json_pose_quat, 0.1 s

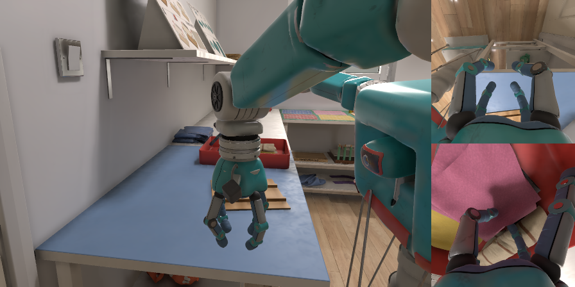R 492 -607 37, 0 0 -100, -6 -100 0, 27, tips 0 -20 123, 96 0 109, 0 20 123, -96 0 109. L 424 224 120, -1 1 -100, 74 67 0, 43, tips 0 29 123, 28 0 123, 0 -28 123, -28 0 123. Base. Camera 405 646 371, 12 -96 -24, -99 -13 0
{"right": {"position": [0.492, -0.607, 0.037], "rotation": [0.001, 1.000, -0.028, 0.002], "gripper": 0.027, "thumb": [0.000, -0.020, 0.123], "index": [0.096, 0.000, 0.109], "middle": [0.000, 0.020, 0.123], "ring": [-0.096, 0.000, 0.109]}, "left": {"position": [0.424, 0.224, 0.120], "rotation": [0.004, -0.405, -0.915, -0.002], "gripper": 0.043, "thumb": [0.000, 0.029, 0.123], "index": [0.028, 0.000, 0.123], "middle": [0.000, -0.028, 0.123], "ring": [-0.028, 0.000, 0.123]}, "base": [0.000, 0.000, 0.000]}

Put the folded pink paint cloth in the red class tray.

{"right": {"position": [0.492, -0.607, 0.042], "gripper": 0.028, "index": [0.096, 0.000, 0.108], "ring": [-0.095, 0.000, 0.109]}, "left": {"position": [0.424, 0.225, 0.120], "gripper": 0.044, "middle": [0.000, -0.029, 0.123]}}
